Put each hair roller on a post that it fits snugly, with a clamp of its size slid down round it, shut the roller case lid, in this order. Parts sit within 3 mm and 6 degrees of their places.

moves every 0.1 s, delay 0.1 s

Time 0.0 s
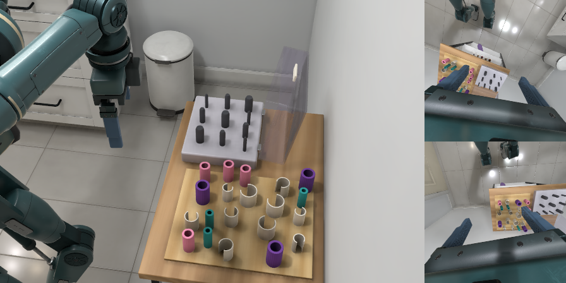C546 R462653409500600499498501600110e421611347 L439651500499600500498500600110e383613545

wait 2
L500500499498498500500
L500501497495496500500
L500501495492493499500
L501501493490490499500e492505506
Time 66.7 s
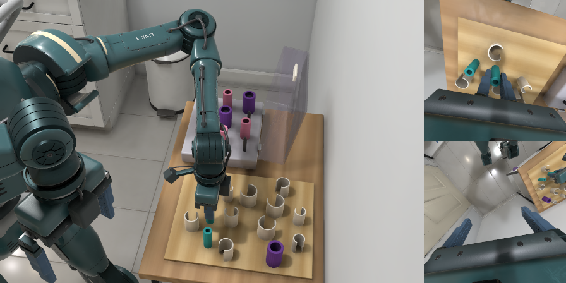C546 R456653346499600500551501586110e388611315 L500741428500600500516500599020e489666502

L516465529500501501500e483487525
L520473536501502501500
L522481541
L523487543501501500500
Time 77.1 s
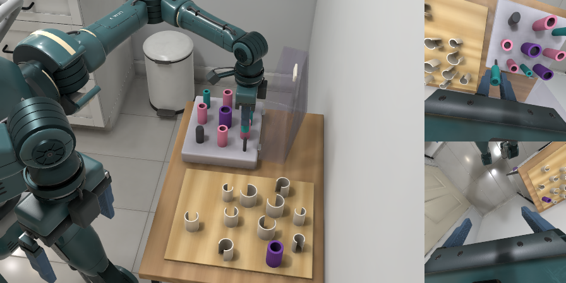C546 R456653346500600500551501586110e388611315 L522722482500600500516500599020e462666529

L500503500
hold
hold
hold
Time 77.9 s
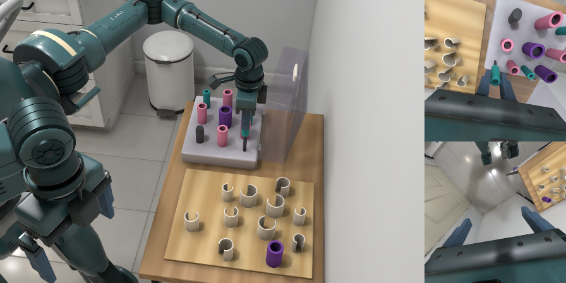C546 R456653346500600500551501586110e388611315 L522728482500600500516500599020e463667529

L500521500
L500523500
L500522500
L500520500500500500510
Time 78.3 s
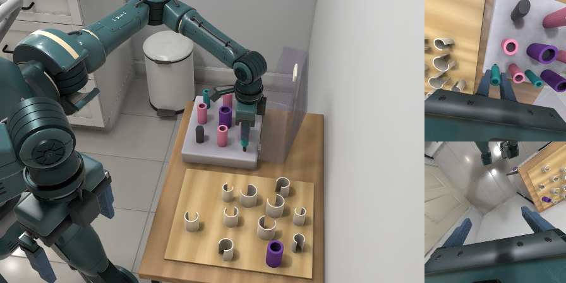C546 R456653346500600500551501586110e388611315 L522738482500600500516500599020e464667528

L500514500500500500509
L500507500
hold
hold
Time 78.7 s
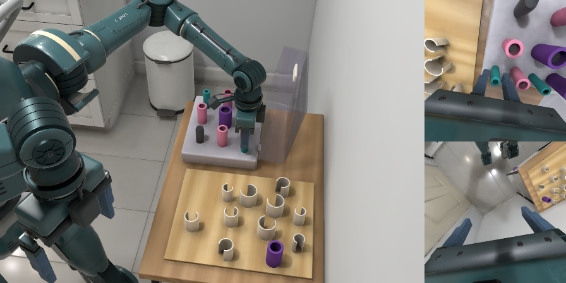C546 R456653346500600500551501586110e388611315 L522742482500600500516500599029e465667527

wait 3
L500497500
L500492500
L500482500
L500473498
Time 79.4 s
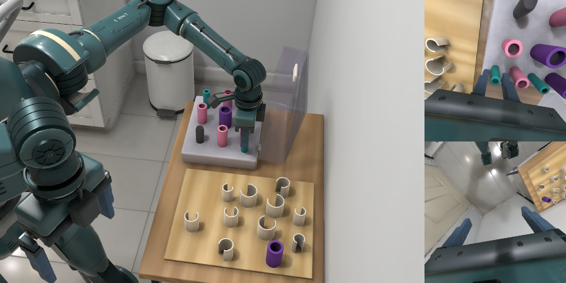C546 R456653346499600500551501586110e388611315 L522739482500600500516500599029e464667528

L499474489
L498481478500500500519
L498492464
L500502453
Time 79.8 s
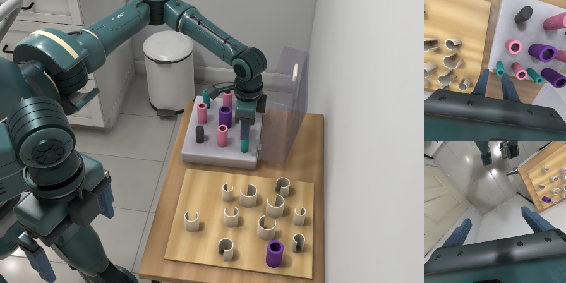C546 R456653346500600500551501586110e388611315 L521729475501600499515500599033e467666525

Re500500501 L503507447e534492472
L507508447e535491467
L510506448e534492462
L510508447
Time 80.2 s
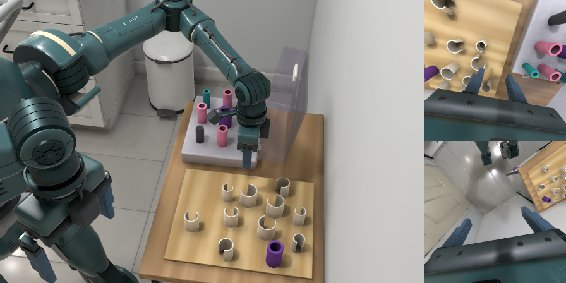C546 R456653346500600500551501586110e388610315 L523732452500600500516500599048e482663511

L512507447
L513506447
L513506448
L514506447
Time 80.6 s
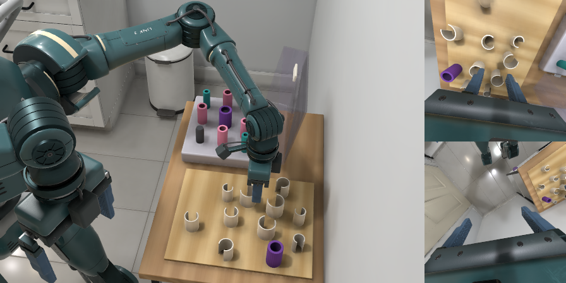C546 R456653346500600500551501586110e388610315 L528735429500600500515500599048e494663491

L513507450e515503450
L512507453500500500500e510501452
L510508463e506504461
L507508474
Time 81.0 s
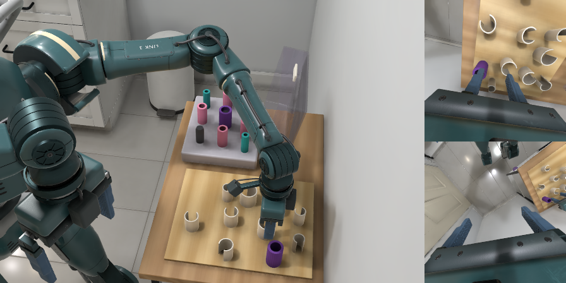C546 R456653346499600500551501586110e388611315 L534738408500600500515500599048e499665470

L504506487
L502504495
L501502499
hold
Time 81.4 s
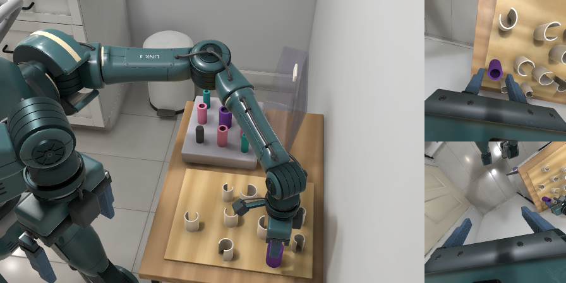C546 R456653346500600500551501586110e388611315 L535741402500600500515500599048e499666466

hold
hold
L501507501
L502515501
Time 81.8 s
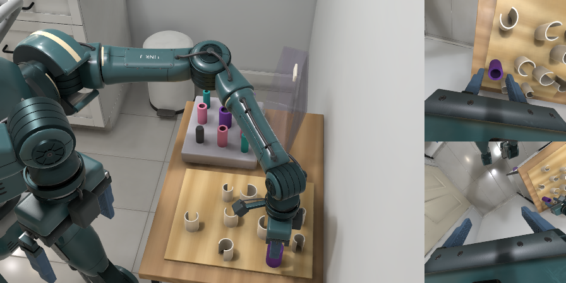C546 R456653346500600500551501586110e388611315 L536742403500600500515500599048e499667466

L501520501
L500519500500500500480
L500512500
L500505500
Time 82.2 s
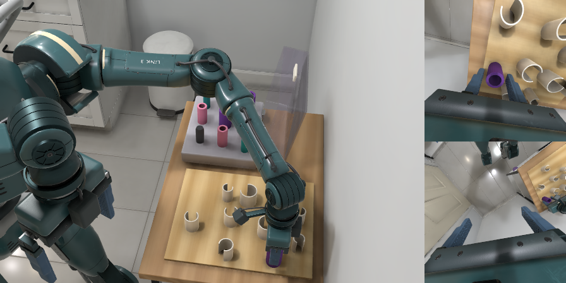C546 R456653346499600500551501586110e388611315 L536749403500600500515500599036e499671464

hold
hold
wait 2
L500498501500500500490
L499493501
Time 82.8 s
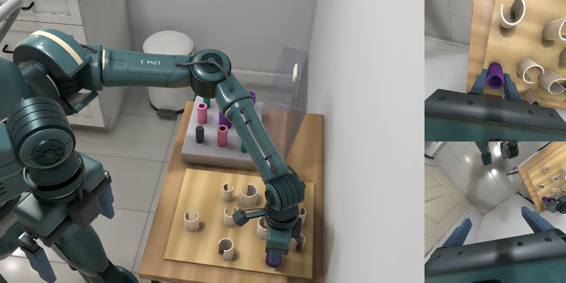C546 R456653346500600500551501586110e388611315 L536749403500600500515500599035e499671465

L498480503
L496469508
L491463518e497478527
L485462528e495477535
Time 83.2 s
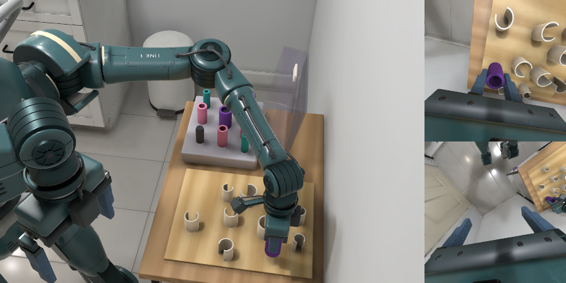C546 R456653346499600500551501586110e388610315 L534737407500600500516500599035e499664472

L480468537e490484546
L477478542e486490549
L475485546e482494550
L474491548e478500550
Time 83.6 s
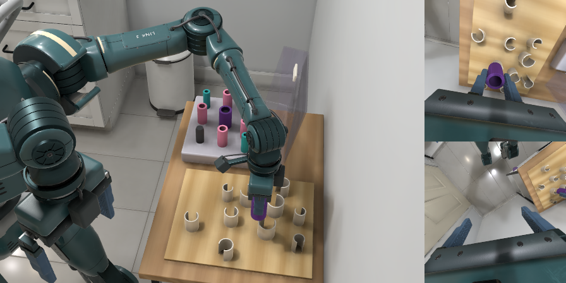C546 R456653346499600500551501586110e388611315 L524726425500600499516500599035e493659493

L474494549e474503549
L474495549e470505547
L474496549e465508547
L475496550
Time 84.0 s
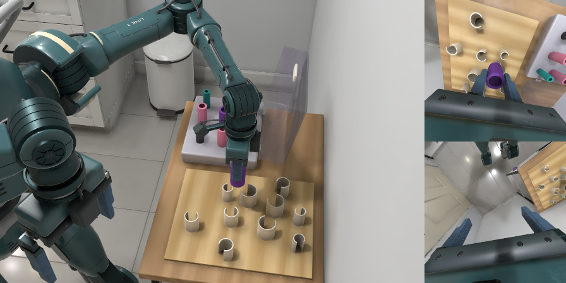C546 R456653346499600500551501586110e388611315 L513724446500600499515501599035e480661514

L475496550
L475496551
L476496551
L477496551
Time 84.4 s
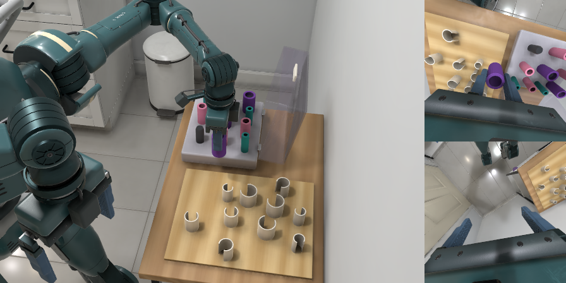C546 R456653346499600500551501586110e388611315 L502722468500600499516501599035e459668531

L478496550
L480498546e450518516
L484501537
L489503527
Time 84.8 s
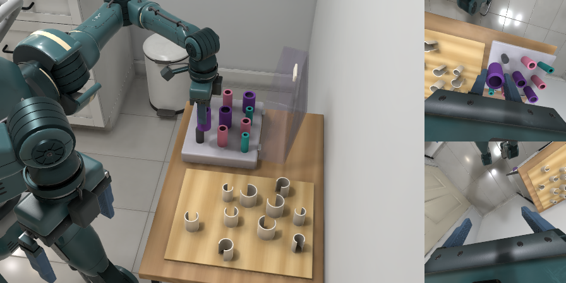C546 R456653346500600500551501586110e388610315 L494721487500600499516501599035e438676538

L494504516
L497504507
L499503502
L500502500
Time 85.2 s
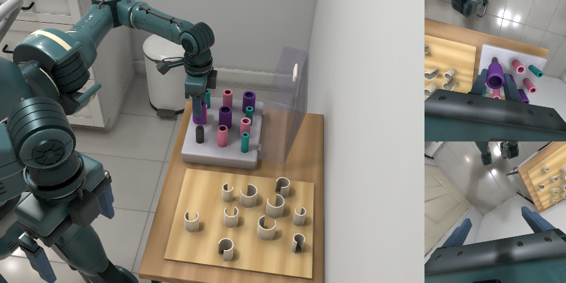C546 R456653346499600500551501586110e388610315 L492723491500600500516500599035e433676539

hold
hold
hold
L500507500
L501515499
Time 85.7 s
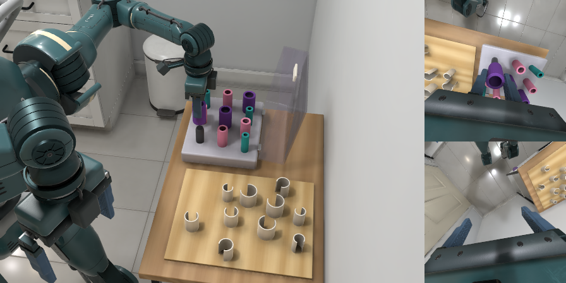C546 R456653346500600500551501586110e388610315 L492723491500600500516500599035e433676539

L501518500
L500517500
L500520500e499502500
L500523500e500502500
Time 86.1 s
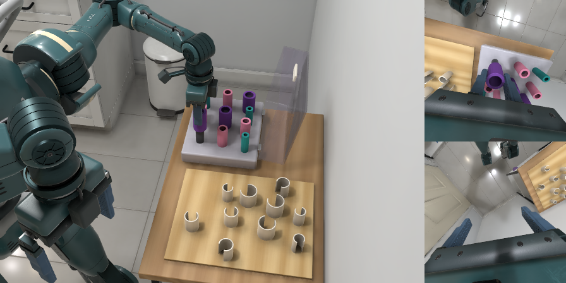C546 R456653346500600500551501586110e388610315 L492731491500600500516500599035e434676539

L500522500e501500500
L500519500500500500510e500499501
L500513500500500500509
L500507500
